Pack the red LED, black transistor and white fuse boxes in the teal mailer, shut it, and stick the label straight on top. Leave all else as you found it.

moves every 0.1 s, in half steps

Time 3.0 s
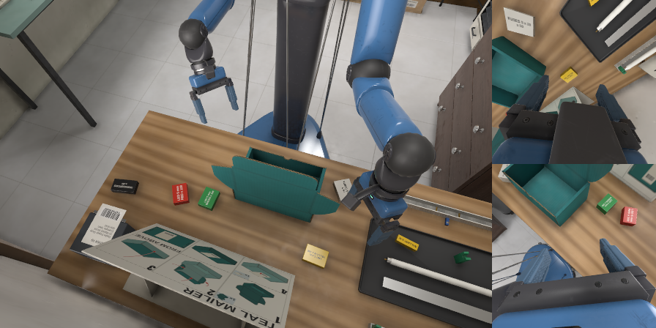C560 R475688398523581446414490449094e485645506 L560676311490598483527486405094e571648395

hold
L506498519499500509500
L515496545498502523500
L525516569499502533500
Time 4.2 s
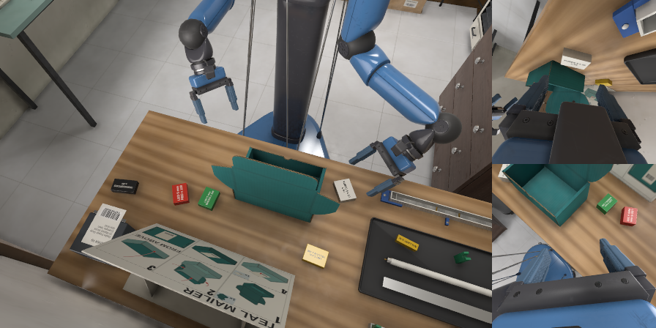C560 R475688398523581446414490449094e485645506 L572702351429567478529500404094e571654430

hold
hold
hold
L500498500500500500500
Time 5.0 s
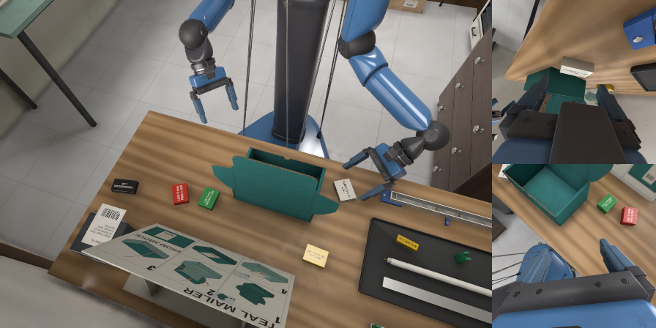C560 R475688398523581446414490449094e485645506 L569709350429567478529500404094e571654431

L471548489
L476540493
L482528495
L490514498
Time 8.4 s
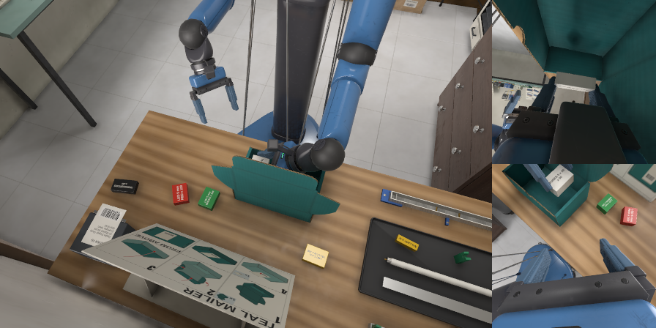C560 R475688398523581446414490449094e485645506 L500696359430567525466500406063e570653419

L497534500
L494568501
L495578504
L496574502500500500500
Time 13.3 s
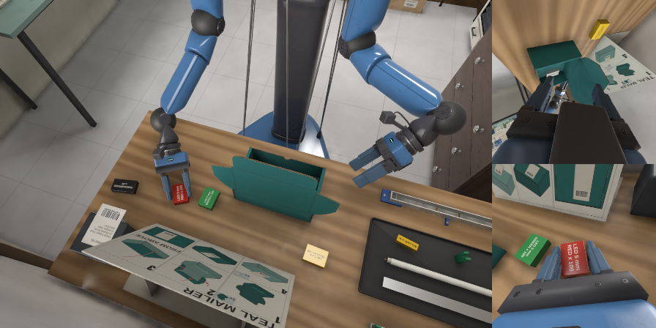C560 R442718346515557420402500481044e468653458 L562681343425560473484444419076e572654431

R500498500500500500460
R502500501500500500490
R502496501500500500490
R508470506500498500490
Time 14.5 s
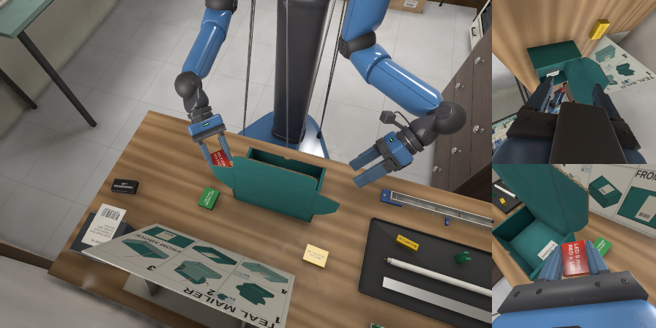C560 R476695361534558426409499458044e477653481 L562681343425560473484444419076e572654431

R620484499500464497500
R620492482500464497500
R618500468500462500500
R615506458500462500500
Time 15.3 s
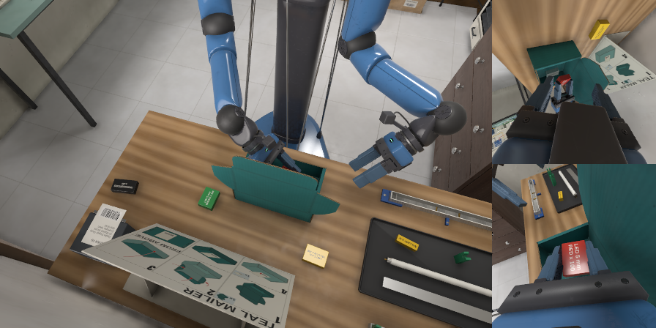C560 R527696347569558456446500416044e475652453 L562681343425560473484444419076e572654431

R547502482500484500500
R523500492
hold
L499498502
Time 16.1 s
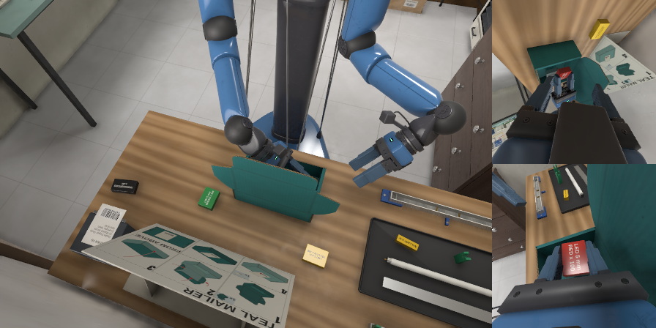C560 R532701345571558459450500413044e477651446 L562681343425560473484444419076e572654431

R504578498
R504576498
R503556500
R503532500
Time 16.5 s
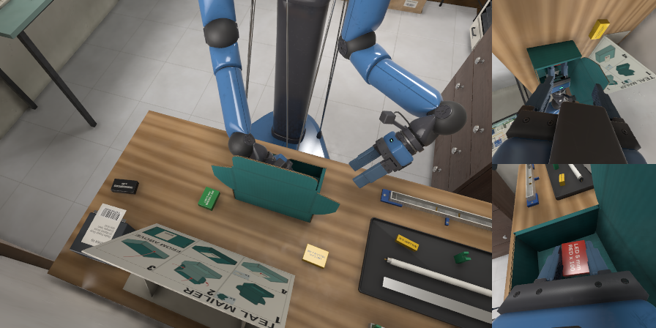C560 R533716344571557459450500413044e479649440 L562681343425560473484444419076e572654431

R502514501
R500504500
hold
hold
R499498502500500500540
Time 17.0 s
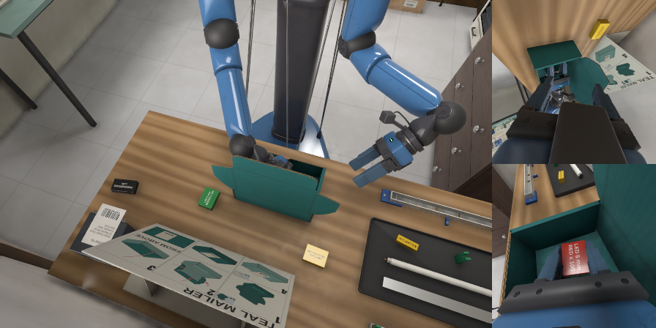C560 R533717344571558459450500414044e479648439 L562681343425560473484444419076e572654431

R499500502500500500540
R500500500500500500540
R500498500498500499540
R500498500500500500540
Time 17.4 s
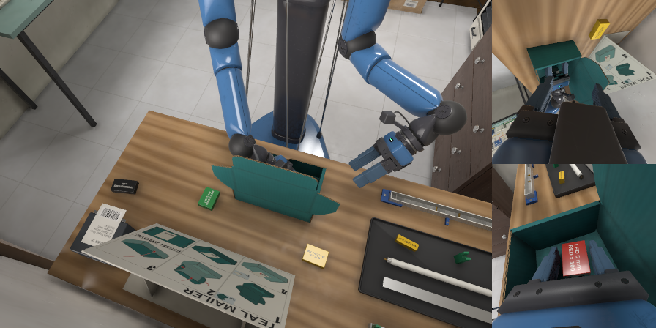C560 R533717344571557459450500414057e479648439 L562681343425560473484444419076e572654431

R500500500500500500531
hold
hold
R500494500
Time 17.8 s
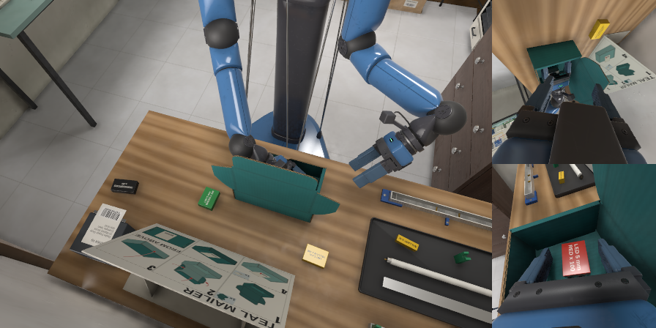C560 R533717344571557459450500414088e479648439 L562681343425560473484444419076e572654431

R496468502
R491440506
R476428517500504500500
R458426529500510500500
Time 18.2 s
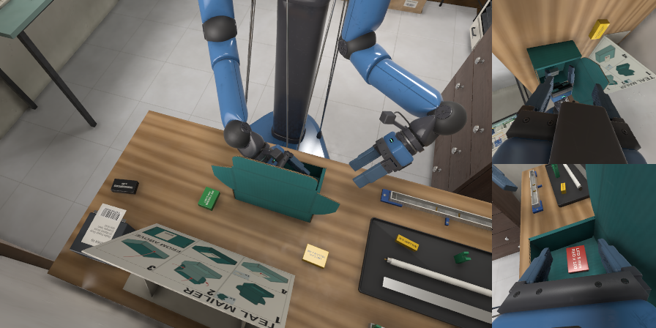C560 R529704347570557457448500415088e477651447 L562681343425560473484444419076e572654431

R430438544498518499500
R409454553498524499500
R396466554498528499500
R388474548498530499500
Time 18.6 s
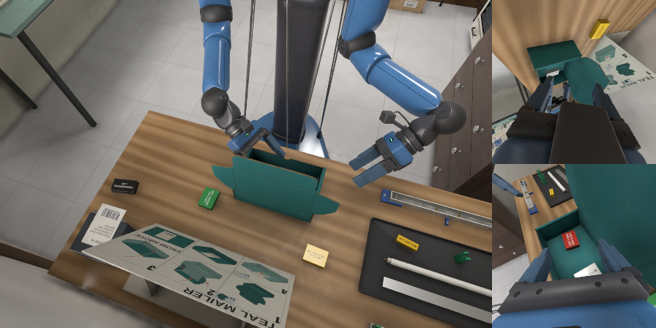C560 R508694358560557444432499426088e473654468 L562681343425560473484444419076e572654431

R381484541498532499500
R377490533498532499500
R373498524498532499500
R371504517498534499500
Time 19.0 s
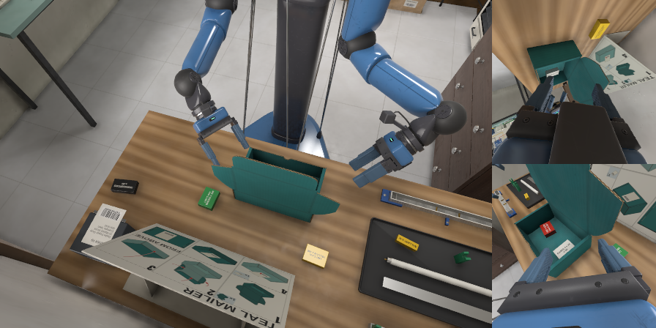C560 R481692365546555430417499445088e477653481 L562681343425560473484444419076e572654431

R370510511500534500500
R369514506500534500500
R368518500498534499500
R367522497497534500500
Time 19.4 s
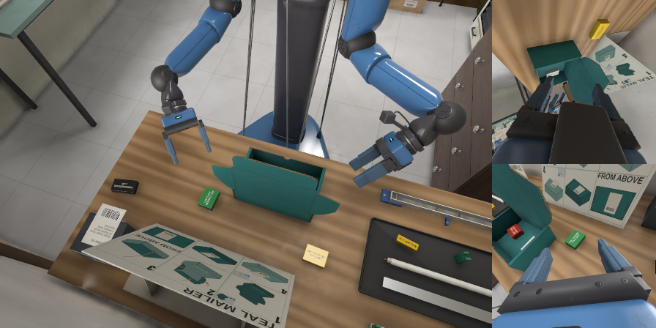C560 R452695366528554420406500467088e480653480 L562681343425560473484444419076e572654431

R367524495499534502500
R367526495500532500500
R367524495500532500500
R367524495500534500500
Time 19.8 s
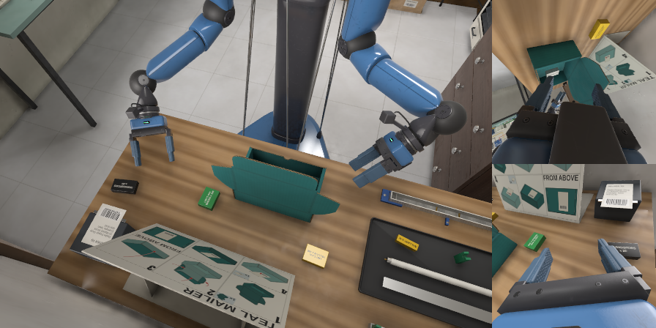C560 R423700365508553416400500491088e475654471 L562681343425560473484444419076e572654431

R370524497500534500500
R379522498499530502500
R407516501499524502500
R438510501500516500500
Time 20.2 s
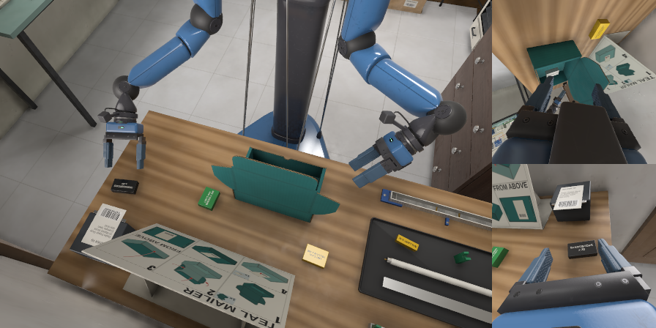C560 R400704365492552415401501510088e466653463 L562681343425560473484444419076e572654431

R470504501502508501500
R492500501
hold
R500500500
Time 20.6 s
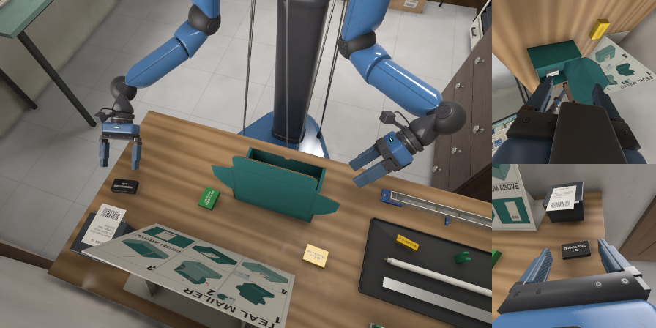C560 R398704365489553416401500512088e465653462 L562681343425560473484444419076e572654431

R498500499500500500506
hold
hold
R502500501
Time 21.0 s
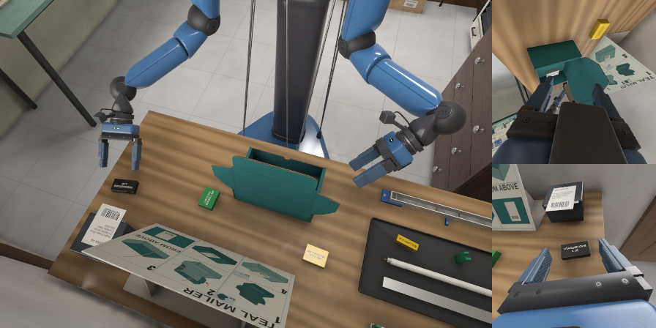C560 R398704365490553416401500512094e465653462 L562681343425560473484444419076e572654431

hold
hold
R500504497
R497522480500502500500
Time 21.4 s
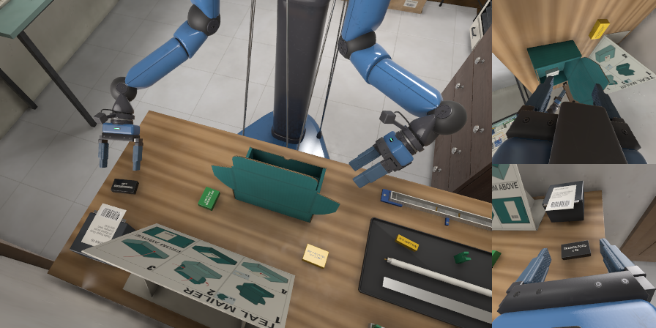C560 R398705365490553416401500512094e464653462 L562681343425560473484444419076e572654431

R495542462
R495550458
R495546462
R495534472
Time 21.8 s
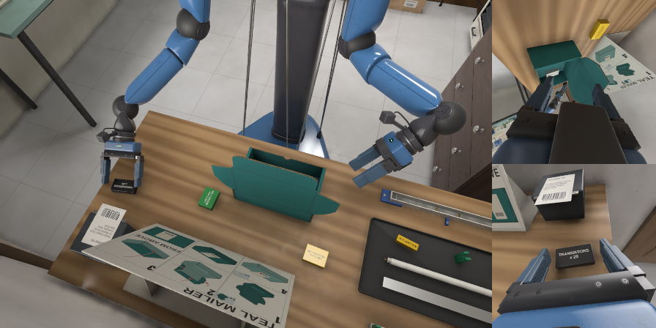C560 R396716355489553416401500513094e457651454 L562681343425560473484444419076e572654431

R498522482
R500512493
hold
hold
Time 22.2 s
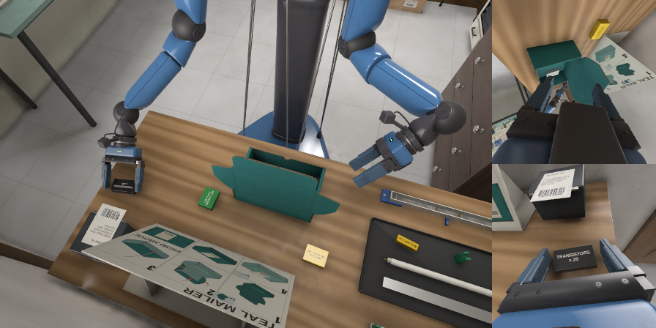C560 R396718353489553416401500513094e455650451 L562681343425560473484444419076e572654431

hold
R500500500500500500460
R500500500500500500460
R500498500500500500460
R500498500
hold
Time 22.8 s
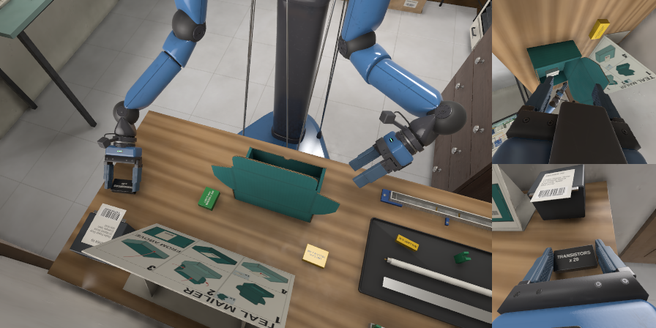C560 R396718353489553416401500513074e455650451 L562681343425560473484444419076e572654431

R500500500500500500460
R500500500500500500490
R500500500500500500490
R502496501500500500490
R509474501500498500500
R522452503500496500500
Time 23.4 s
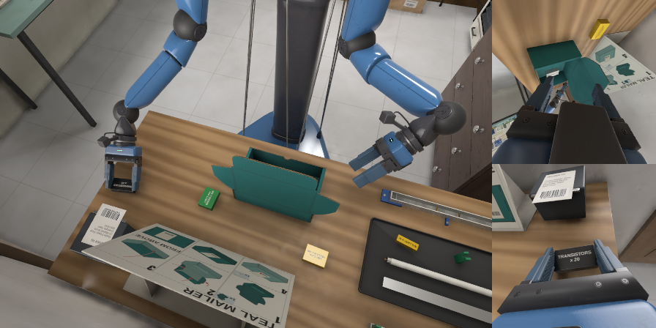C560 R397717354489553416401500513074e456650453 L562681343425560473484444419076e572654431

R554442513500488500500
R586444524498482499500
R604454526497478500500
R614464526498474499500
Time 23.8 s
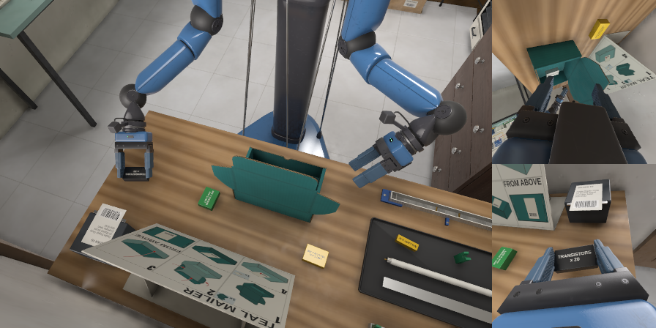C560 R411705357497553415400500503074e468653464 L562681343425560473484444419076e572654431

R619468525498472499500
R620470521498472499500
R622474517500472500500
R625476514500470500500
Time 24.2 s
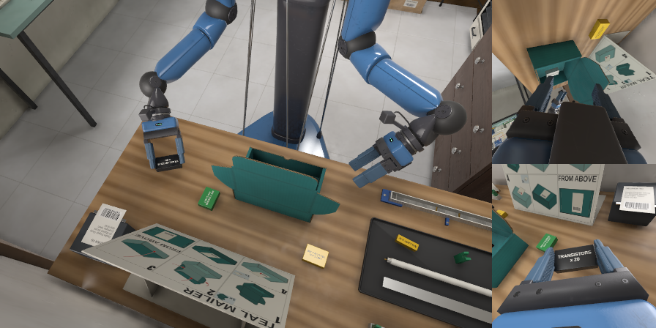C560 R440697363516554417402500481074e478653475 L562681343425560473484444419076e572654431

R625478510498468499500
R626480505498468499500
R626484498498468499500
R627486494500468497500
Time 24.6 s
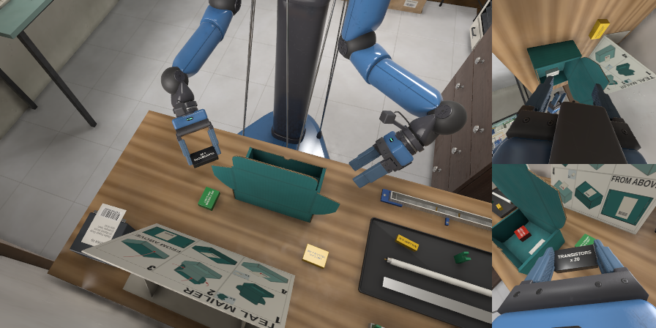C560 R468693364534553423409499459074e479652482 L562681343425560473484444419076e572654431

R626490488500466497500
R625494482498466499500
R623500474500466500500
R622502468500466500500
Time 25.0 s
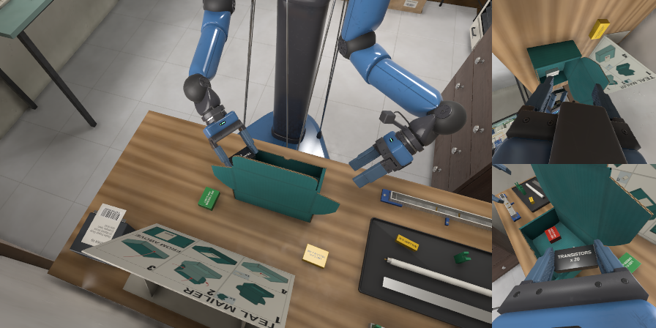C560 R495692360552553434422499438074e475653478 L562681343425560473484444419076e572654431

R618506463501466498500
R614512456500466497500
R608514451498466499500
R597514453500470500500
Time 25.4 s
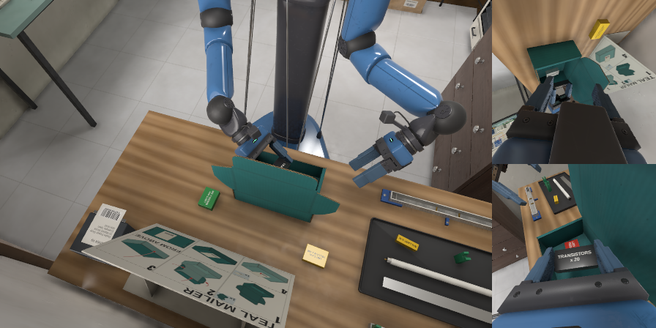C560 R520694351568553449440500420074e474653460 L562681343425560473484444419076e572654431

R572510463500478500500
R546506476500486500500
R522502489500492500500
R507498497
